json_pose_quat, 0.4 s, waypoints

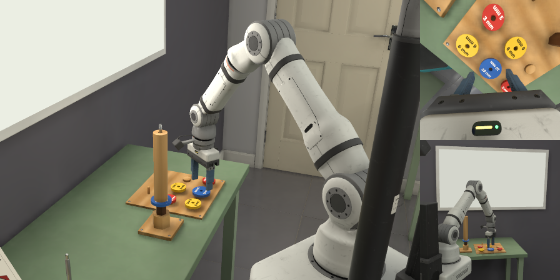R 629 -25 53, 1 0 -100, 100 -4 1, 71. Base. Camera -427 766 762, 73 -56 -40, -60 -80 3
{"arm": {"position": [0.629, -0.025, 0.053], "rotation": [0.002, 0.721, 0.693, 0.003], "gripper": 0.071}, "base": [0.000, 0.000, 0.000]}

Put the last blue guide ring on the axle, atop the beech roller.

{"arm": {"position": [0.630, -0.025, 0.018], "rotation": [0.004, 0.721, 0.693, 0.004]}}
